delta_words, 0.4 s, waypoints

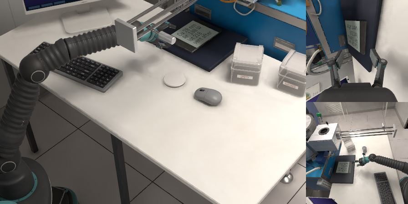R 17 1104 1596, 57 55 61, -38 83 -40, 72. Camera 1218, -3 68 74, 100 4 0

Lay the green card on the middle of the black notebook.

R left 36 up 22 near 38 tipaway 0 open 24
